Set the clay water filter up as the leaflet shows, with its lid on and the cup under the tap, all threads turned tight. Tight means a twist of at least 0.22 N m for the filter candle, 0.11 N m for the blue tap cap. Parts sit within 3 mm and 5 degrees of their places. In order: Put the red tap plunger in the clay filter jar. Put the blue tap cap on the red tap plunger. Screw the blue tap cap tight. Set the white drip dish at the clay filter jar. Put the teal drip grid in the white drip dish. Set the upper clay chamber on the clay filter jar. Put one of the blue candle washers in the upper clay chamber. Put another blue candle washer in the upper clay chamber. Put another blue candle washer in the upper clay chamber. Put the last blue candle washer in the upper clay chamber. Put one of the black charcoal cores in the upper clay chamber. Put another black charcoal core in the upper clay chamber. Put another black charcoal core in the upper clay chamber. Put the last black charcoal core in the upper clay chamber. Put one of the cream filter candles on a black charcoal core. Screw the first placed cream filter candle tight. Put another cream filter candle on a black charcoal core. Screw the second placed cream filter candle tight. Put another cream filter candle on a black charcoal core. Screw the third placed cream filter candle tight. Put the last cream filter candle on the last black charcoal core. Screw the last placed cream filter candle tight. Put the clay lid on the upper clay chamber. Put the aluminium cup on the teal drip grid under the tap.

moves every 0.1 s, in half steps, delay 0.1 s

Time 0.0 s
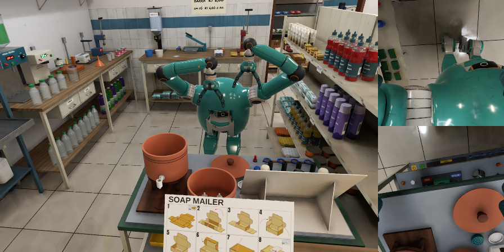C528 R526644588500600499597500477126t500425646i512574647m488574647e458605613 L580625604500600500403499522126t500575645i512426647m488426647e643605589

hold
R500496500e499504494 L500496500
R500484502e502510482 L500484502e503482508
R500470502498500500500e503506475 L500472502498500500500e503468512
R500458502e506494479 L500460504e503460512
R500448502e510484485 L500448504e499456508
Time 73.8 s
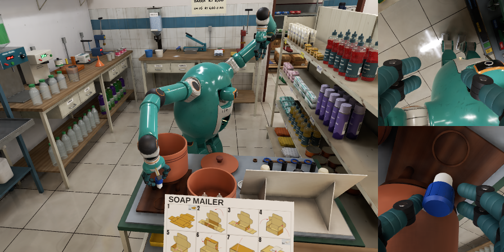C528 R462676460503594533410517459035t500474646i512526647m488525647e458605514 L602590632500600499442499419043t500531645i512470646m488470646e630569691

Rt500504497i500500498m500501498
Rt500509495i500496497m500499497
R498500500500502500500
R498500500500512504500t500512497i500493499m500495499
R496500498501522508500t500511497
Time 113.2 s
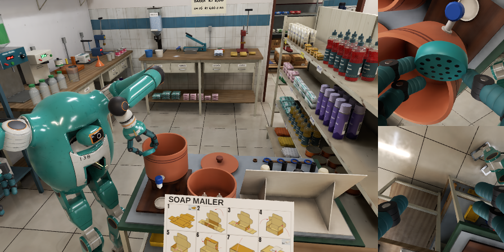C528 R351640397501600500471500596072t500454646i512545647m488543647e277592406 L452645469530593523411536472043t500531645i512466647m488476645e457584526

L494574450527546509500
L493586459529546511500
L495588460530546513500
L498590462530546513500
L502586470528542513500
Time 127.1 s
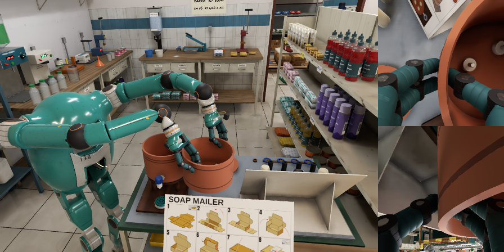C528 R499643442547581465560500580001t500492644i512511646m488512646e400611443 L530644483530593478441500420001t500511645i512492646m488493646e471598558

R489386505e497436541 L489384505
R476392517e490442521 L476390519502500498500
R458414533e482458484 L456416535
R439442547e479472454 L439442547
R426472557e477488440 L426470557
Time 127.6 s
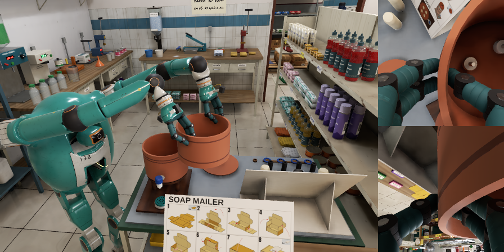C528 R493617447547581465559500580001t500492644i512511646m488512646e398595448 L524618488531593478441501420001t500511645i512492646m488493646e467586559

R417498564e479502442 L417496564500502502500
R413510566e483506454 L413508568
R413508568e484498470 L413506568
R415504566e482476482 L415502566
R415504564e475452491 L415504564
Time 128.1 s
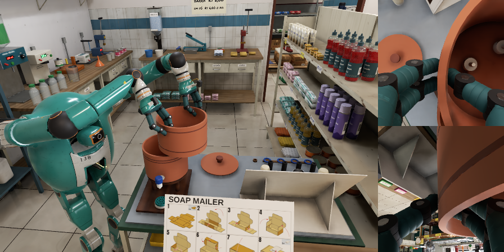C528 R471618464548580465559500581001t500492644i512511646m488512646e393594434 L502618505531592478440501420001t500511645i512492646m488493646e463585584

R420506560e473444497 L420506560
R428504555e480454504 L430504554
R443506543502502502500e485464506 L445504543
R459502529e489472507 L461498531
R478500515t500526484i500477488e495486505 L478498517
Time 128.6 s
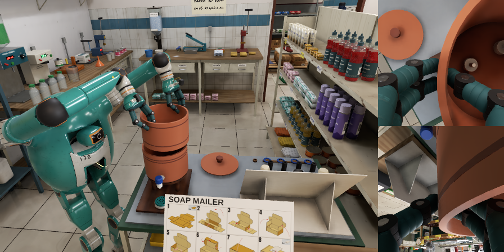C528 R453620478548581465559500580001t500493644i512510646m488512646e387583434 L484621519531592477440500420001t500511645i512492646m488493646e455587602

R491498505e498496502
Re498498500
hold
R496496500
R496496500
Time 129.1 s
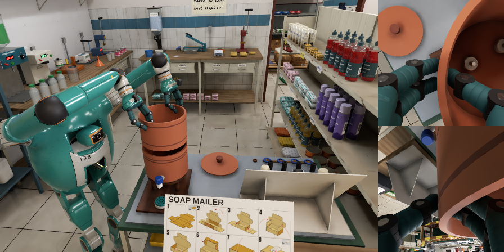C528 R451621479547581465560500580001t500492645i512510646m488512646e387581434 L482622520530593478440500420001t500511645i512492646m488493646e453587604

R496498500 L496494500
R494502499 L496498500500500498500
R494504499502502498500 L496502498
R494504499 L496502498
R496504498 L496502498502502498500
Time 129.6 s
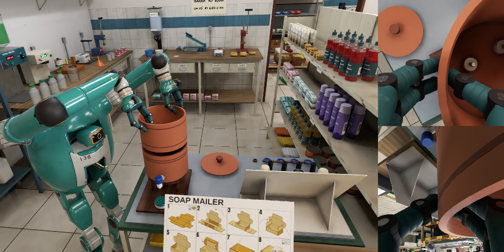C528 R451623479547581465560499580001t500492645i512510646m488512646e387582434 L482623520531593478440501420001t500511645i512492646m488493646e453587604

R496504498 L496502500
R496504500500502498500 L498502500
R496504500 L498502500
R496504500 L496502502
R496504500 L496502502
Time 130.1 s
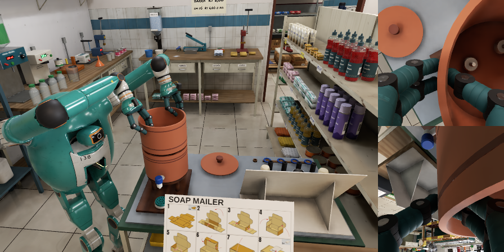C528 R450626479548580465561499579001t500492645i512510646m488512646e387583433 L482626519531593478439502420001t500511645i512492646m488493646e454587604

R494506501 L496502500i500522488m500520489
R496506500 L496504500
R496504500 L496504502
R496502500 L498502502
R496504500 L498502502
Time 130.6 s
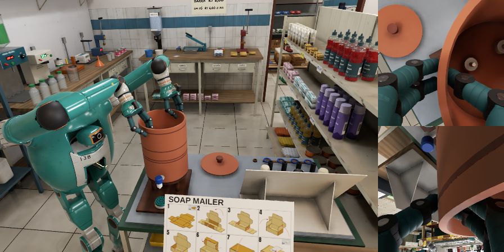C528 R450628479548580465561498579001t500492645i512510646m488512646e388585432 L482628519531592478439502420001t500511645i512492646m488493646e454588605

R496494500 L496492502
hold
L498492500
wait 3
R498500500t500516491i500486493m500486494 L498500500t500483491i500514493m500513494
R498502500t500503499i500497499m500497499 L498502502t500497499i500503499m500502499
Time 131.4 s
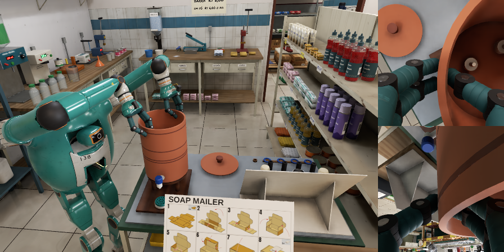C528 R450628479548581465561499579001t500492645i512510646m488512646e388585432 L482628519531593478439502420001t500511645i512492646m488493646e454588604

Rt500499500i500501500m500501500 Lt500501500i500499500m500499500
Rt500498500i500502500m500502500 Lt500502500i500497500m500497500
Rt500497500i500503500m500503500 Lt500503500i500496500m500496500
Rt500492500i500506500m500506500 L500502500t500506500i500493500m500492500
R500500500t500487500i500511500m500511500 Lt500511500i500489500m500488500
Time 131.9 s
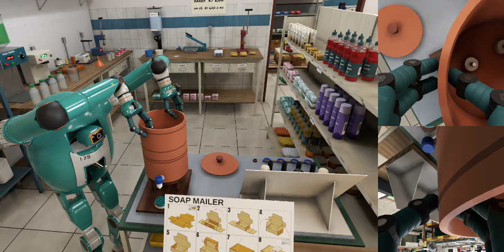C528 R450628479548581465561499579007t500490645i512513646m488515647e388585432 L482628520531592478439502420007t500514645i512489646m488490646e454588605

Rt500489500i500508500m500507500 Lt500508500
Rm500503500 Lt500504500
Ri500501500
R500496502 Lm500498500
Lm500499500
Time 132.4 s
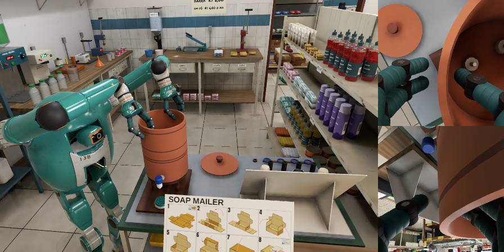C528 R450628479548581465561499579028t500477645i512522646m488522647e388585432 L482629519531592478439502420027t500523645i512479646m488479646e454588605

hold
R498498500
hold
Lm500500501
R498492502 L498492500t500509500i500491500m500491500
